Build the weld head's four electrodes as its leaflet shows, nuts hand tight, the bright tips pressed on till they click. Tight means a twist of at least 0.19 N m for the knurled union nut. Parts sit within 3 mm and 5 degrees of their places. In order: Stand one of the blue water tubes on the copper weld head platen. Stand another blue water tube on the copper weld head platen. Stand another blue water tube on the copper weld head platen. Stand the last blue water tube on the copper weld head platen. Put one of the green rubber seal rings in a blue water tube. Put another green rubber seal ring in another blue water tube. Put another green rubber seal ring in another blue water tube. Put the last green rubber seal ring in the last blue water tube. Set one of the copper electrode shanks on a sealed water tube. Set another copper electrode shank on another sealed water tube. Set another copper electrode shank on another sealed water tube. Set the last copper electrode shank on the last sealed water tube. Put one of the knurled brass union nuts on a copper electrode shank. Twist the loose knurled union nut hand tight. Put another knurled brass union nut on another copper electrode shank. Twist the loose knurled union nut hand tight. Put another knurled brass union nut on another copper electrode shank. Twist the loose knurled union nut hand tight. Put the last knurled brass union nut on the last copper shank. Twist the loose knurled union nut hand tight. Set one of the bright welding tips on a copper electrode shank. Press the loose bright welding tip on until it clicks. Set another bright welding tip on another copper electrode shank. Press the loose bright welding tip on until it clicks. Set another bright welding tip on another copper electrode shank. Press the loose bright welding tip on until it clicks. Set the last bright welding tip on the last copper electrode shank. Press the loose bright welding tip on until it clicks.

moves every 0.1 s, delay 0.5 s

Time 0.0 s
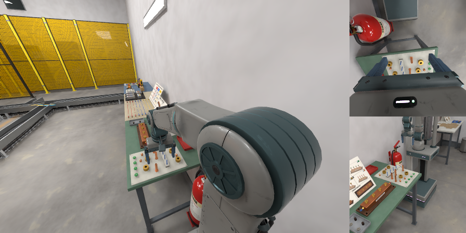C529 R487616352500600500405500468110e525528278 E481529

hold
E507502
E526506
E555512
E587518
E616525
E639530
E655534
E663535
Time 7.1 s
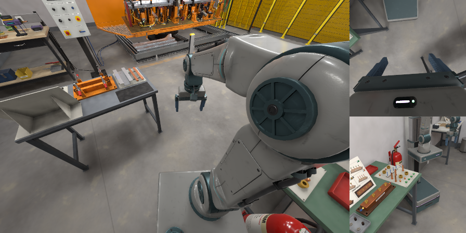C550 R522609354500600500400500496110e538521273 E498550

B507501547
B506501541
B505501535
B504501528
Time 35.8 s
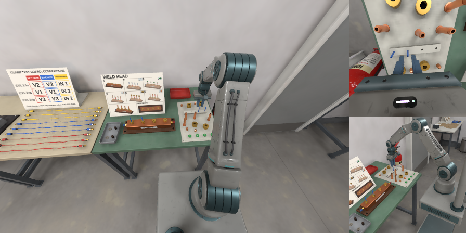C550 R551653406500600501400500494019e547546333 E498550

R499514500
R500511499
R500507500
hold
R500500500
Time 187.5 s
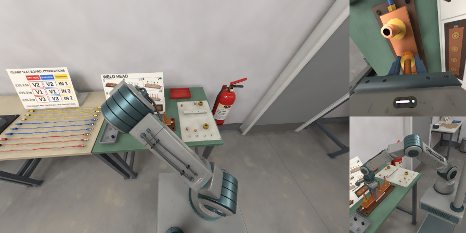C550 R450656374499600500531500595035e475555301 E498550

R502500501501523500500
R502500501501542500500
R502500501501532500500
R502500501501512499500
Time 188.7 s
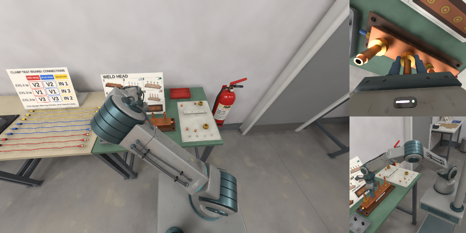C550 R450656374499600500587500549035e469559297 E498550

R502500501500477499511
R502500501500453499500e509491506
R501500500500443499500
R500500499500443499500
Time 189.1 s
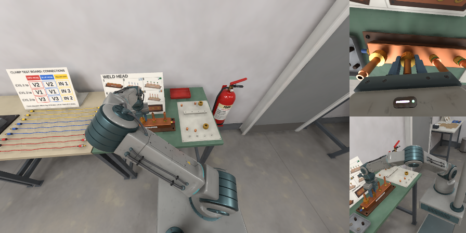C550 R450656374499600500598501522035e466562295 E498550

R500500499500443500500
R500500500500443500500
R500500500500443500500
R500500500500447500500
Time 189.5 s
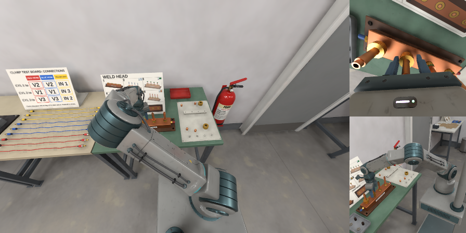C550 R451656375500600500579500561046e468560296 E498550

R500500500500461500500
R500500500500481499460
R500499500500514500460e493504495
R500500500500542500460
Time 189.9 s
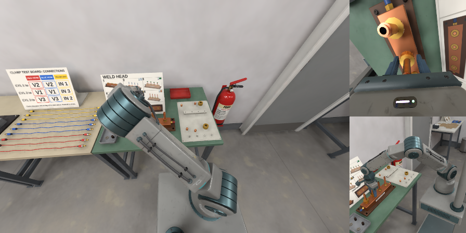C550 R451656375500600501507499600046e474555301 E498550

R500500500500555500490
R500500501500553501490
R500500501501534501490
R500500501501513500500
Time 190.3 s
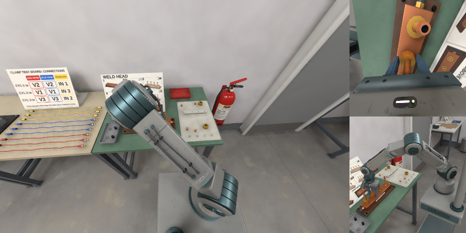C550 R451656374500600501464499593036e478552304 E498550

R500500501501503500500
hold
hold
hold
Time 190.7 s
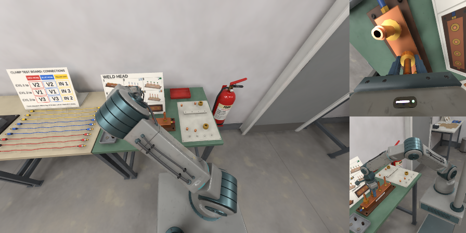C550 R451656374500600500537500593035e472556300 E498550

R500500502501523500500
R500500502501543500500
R500500502501533500500
R500500502501513500500
hold
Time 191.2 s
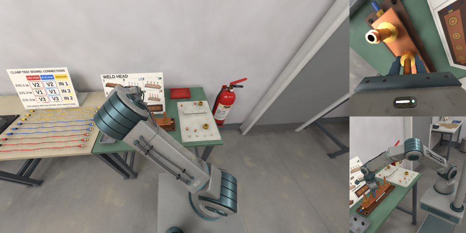C550 R451656374500600500539500592035e472557299 E498550

hold
R500500502501524500500
R500500502501543500500
R500500502501533500500e490510493
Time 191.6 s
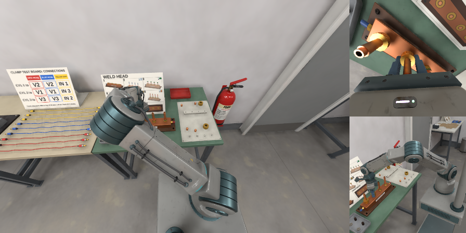C550 R451656374500600500572500569035e469559297 E498550

R501500503501513500500
hold
hold
R501500503501477500511
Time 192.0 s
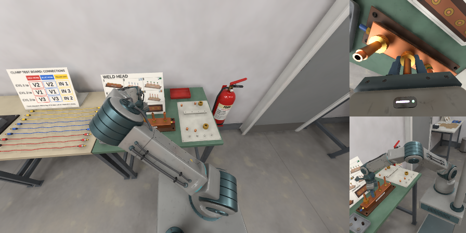C550 R451656374500600500581500558035e468560297 E498550

R501500503501454500500
R501500502501444500500
R500499500500443500500
R500499499500443499500
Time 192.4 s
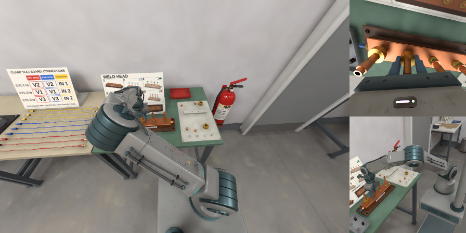C550 R451656374500600500595500533035e466562295 E498550

R500500500500444500500e512491508
R500500500500444500500
R500500500500446500500
R500499500500461500500
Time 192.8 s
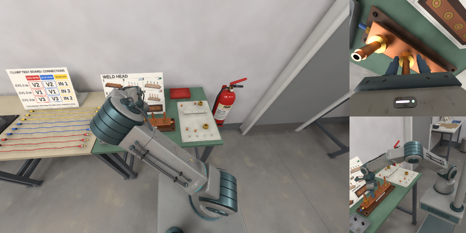C550 R451656375500600501565500576046e470558298 E498550

R501500500500481500460
R500500500500513500460
R500500500500542500460
R500500500500555500490
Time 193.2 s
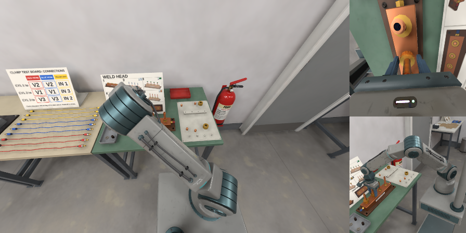C550 R451656375500600501477499597046e477553303 E498550

R499500500500553500490
R499500501501534500490
R499500501501513500500
hold
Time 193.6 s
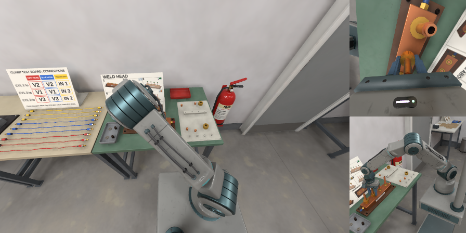C550 R451656375500600501461499592035e478553304 E498550

hold
hold
hold
R500500501501523500500
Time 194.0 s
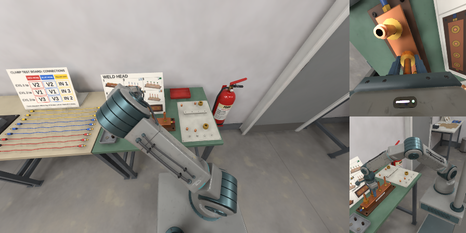C550 R451656374500600500529500596035e473556300 E498550

R500500502501543501500
R500500502501533500500e489509492
R500500502501513500500
hold
hold
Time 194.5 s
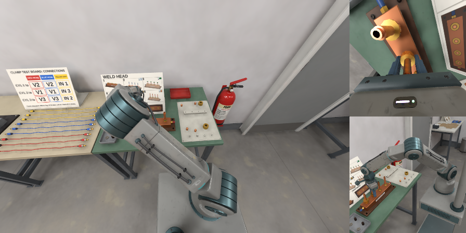C550 R451656374500600500533500595035e473556300 E498550

R500500502501523500500
R500500502501543500500
R500500502501533500500
R500500503501513500500
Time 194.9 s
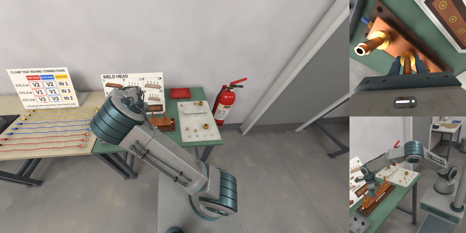C550 R451656374500600500566500575035e469559298 E498550

hold
hold
R501500503501477500511
R501500503501453500500
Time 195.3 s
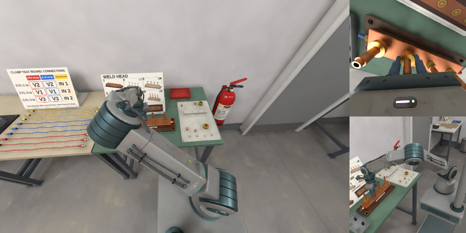C550 R451656374500600500590500544035e467561296 E498550

R500500502500443500500
R500499499500443500500e512489508
R500499499500444500500
R500500500500444499500
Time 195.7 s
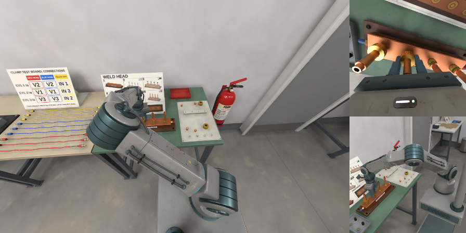C550 R451656374500600500589500545035e467561296 E498550

R500500501500443500500
R500500500500446500500
R500499499500461500500
R500500500500481500460
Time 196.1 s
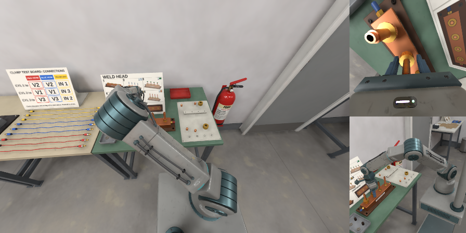C550 R451657374500600501528500596046e472557299 E498550

R500500500500514500460
R500500500500542500464
R500500500500555500500
R500500500500553501500e484511488
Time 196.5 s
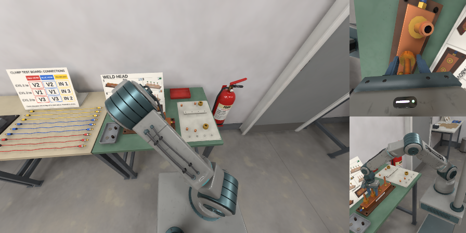C550 R451657375500600501451499587046e478553304 E498550

R500500501501534501500
R500500501501515500500
hold
hold
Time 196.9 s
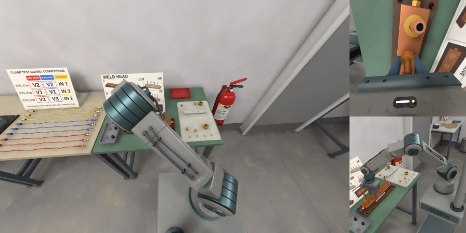C550 R451657375500600501479499598035e477553303 E498550

R500500501501524500500
R500500501501543500500
R500500501501534500500
hold
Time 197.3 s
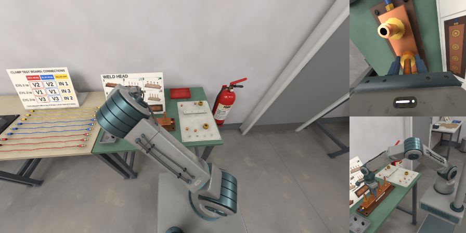C550 R451656374500600500519500598038e473556300 E498550

R501500501501502500500
hold
R501500501501504500500
R501500501501520500500
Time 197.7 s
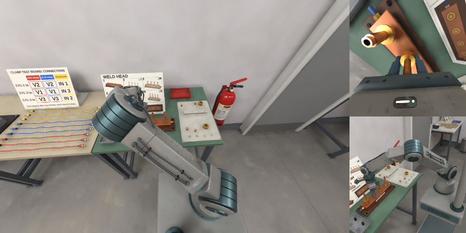C550 R451656374500600500553500585035e471558299 E498550

R501500501501535500500
R500500502501529500500
hold
hold
hold
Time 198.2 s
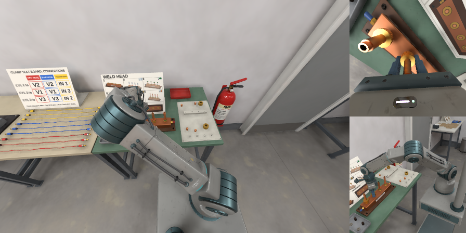C550 R451656374500600500558500582035e470558298 E498550

R502500501501502500514
hold
hold
hold
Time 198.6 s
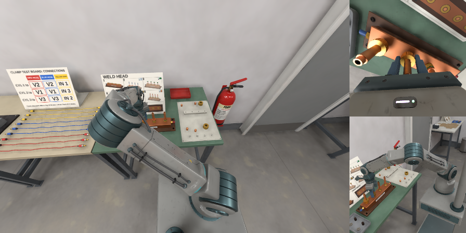C550 R450656374500600500581500559038e468560297 E498550

R500496499
R500488500
R500475500
R500460500
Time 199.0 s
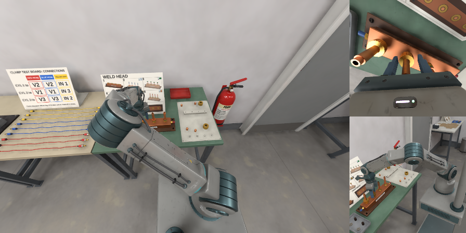C550 R451656375499600501582500557052e468560296 E498550

R501453500
R502456499499499500500
R509466500499493499500
R522477500500485499500
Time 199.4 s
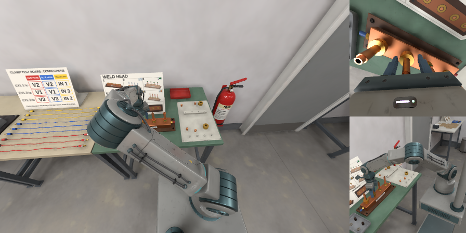C550 R451654375500600501582500557052e468559296 E498550

R536487499500476500500e522479498
R548495498499468500500e528477501
R554502499499463500500e532477504
R555506499500462500500
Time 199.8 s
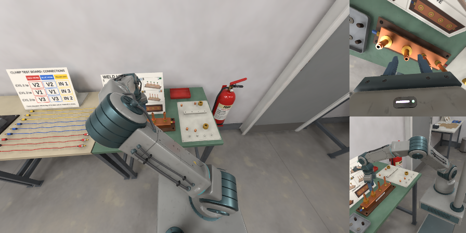C550 R451635374499600501581500558052e475550292 E498550

R555509498500462500500
R554511498500462499500
R554512499500462499500
R554513499499462499500
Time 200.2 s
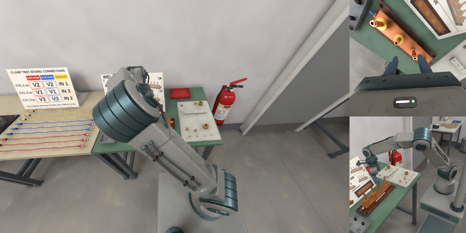C550 R468630374500600501553500585052e487541293 E498550

R554514498499463500500
R553516499500463500500
R553516499500463500500
R552517498500464499500
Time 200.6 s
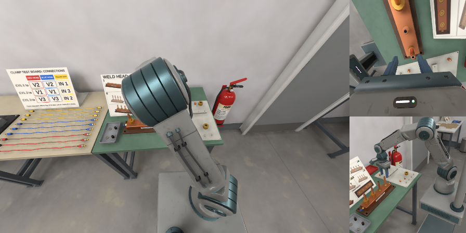C550 R488634373499600501506499600052e497535295 E498550

R552518498500464499500
R551519499500464500500
R552521499500464500500e520504521
R551522498500465500500
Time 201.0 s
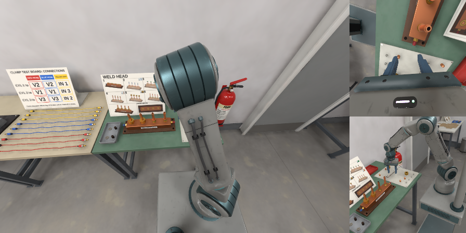C550 R514641373499600501447499585052e513531302 E498550

R546523498500467500500
R541522499500471500500
R531520500500478499500
R518515500500487499500
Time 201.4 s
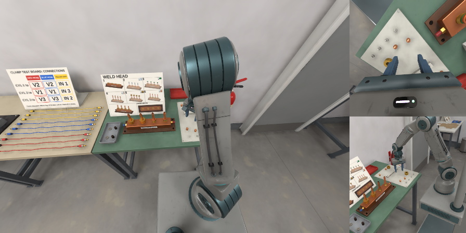C550 R536649372500600501411499546052e522532309 E498550

R508510499500494500500
hold
hold
hold
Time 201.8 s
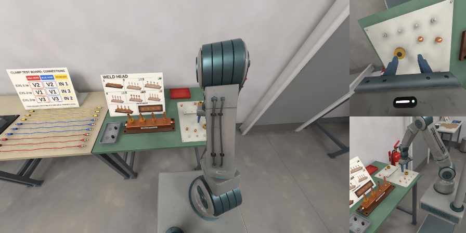C550 R555659371499600500400499503052e532535318 E498550

hold
R500507501
R500514501
R500517501
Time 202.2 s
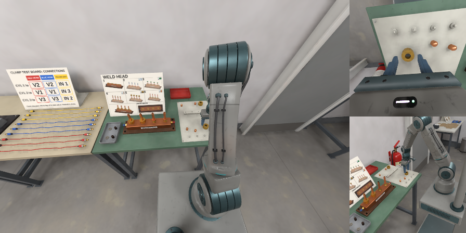C550 R559662371499600500400500494052e534536320 E498550

R500515500
R500510499
R500505500500500500460
R499502500500500500460
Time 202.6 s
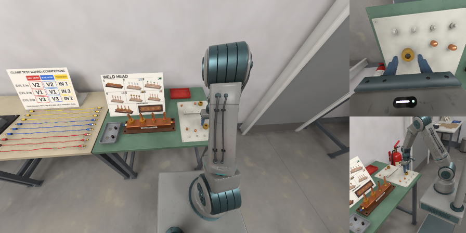C550 R559663371500600501400500494052e534537321 E498550

R500500500500500500460
R500500500500500500490
R500499500500500500490
R500493500500499500490
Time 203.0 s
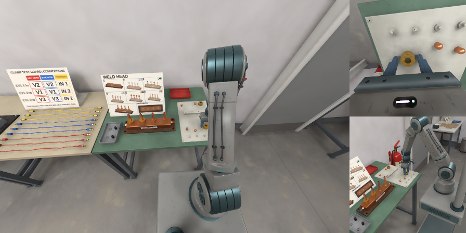C550 R559670371500600500400500494052e535540325 E498550

R498485500500497500500
R488477500501488500500
R477471500500476500500
R466470499500464500500
R459471500500456500500
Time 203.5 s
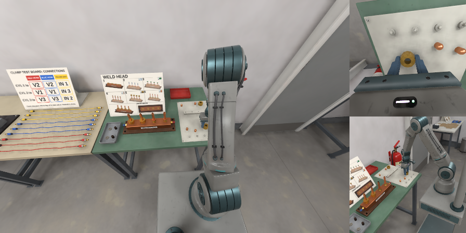C550 R559670371500600500400500494037e534540325 E498550

R455473500500452500500
R453475501500450500500e492492480
R452476501500449500500
R451477500500449500500
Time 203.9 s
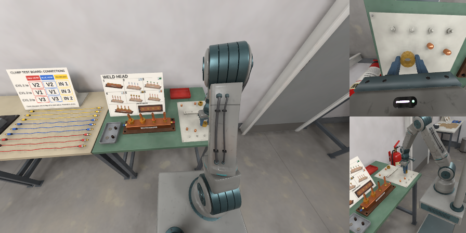C550 R552659371500600501405500469037e533533315 E498550

R452479499500449500500
R451480500500448500500
R450480500499447500500
R450481501500447500500
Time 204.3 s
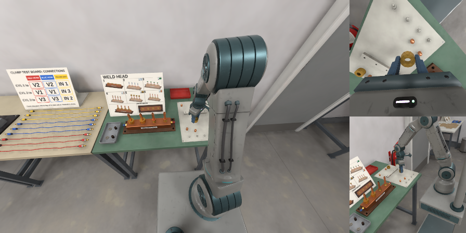C550 R532648372500600500449500414037e530529306 E498550

R450482501500447500500
R450483500500446500500
R449485500500446501500
R450487500500447501500
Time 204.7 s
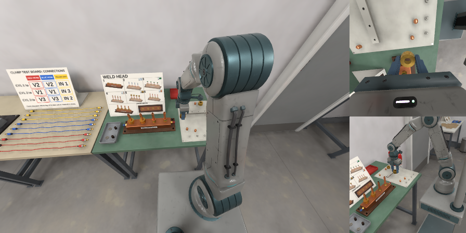C550 R514640372500600501514500401037e529528303 E498550

R456491500500453500500
R464496500500461500500
R476501500500474501500e491506508
R487504500500486501500
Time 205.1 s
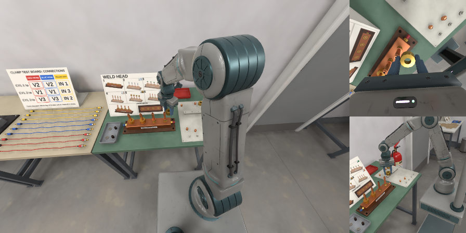C550 R493632372501600500580500441037e526529304 E498550

R495503500500494500500
hold
R500499500
hold
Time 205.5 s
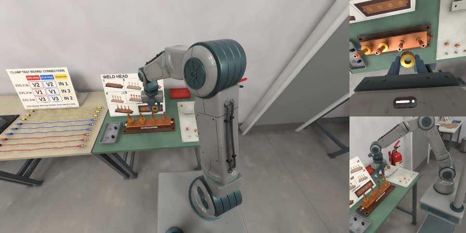C550 R474628372501600501600499506037e522532309 E498550

R500501501
R499509507
R498517512
R498524510
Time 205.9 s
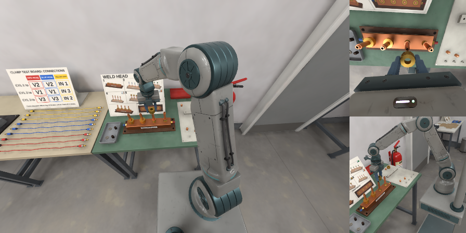C550 R470629372500600501598500520037e520533310 E498550

R499525504500500501500
R500522500
R500517500
R500509500
hold
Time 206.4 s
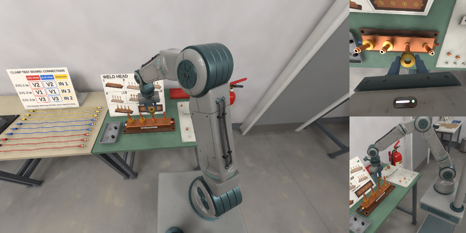C550 R470633375500600500598500519037e519535314 E498550

R500504500
hold
hold
R500501500
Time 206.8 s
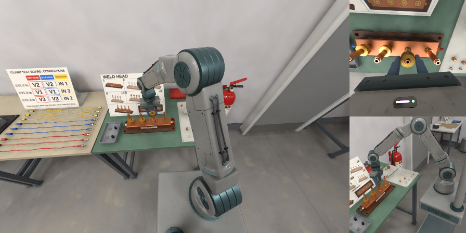C550 R469642376499600500598500519038e517538318 E498550

R500497500
R500497499
hold
R501502499
R500506500
hold
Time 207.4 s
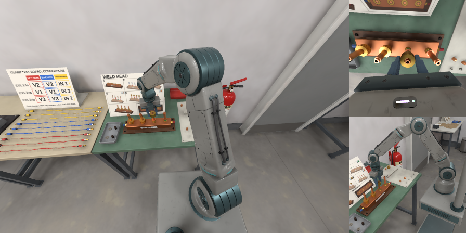C550 R469642376500600500598500519037e517538318 E498550

R500501500
hold
hold
R500518500
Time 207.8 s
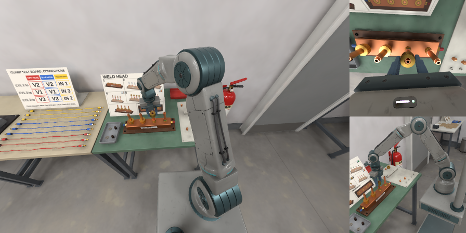C550 R469643375499600500598500519037e517538318 E498550

R500533500
R500530501
R500515500500504500500
R501505500501523500500
R500502500500544500500e485499491
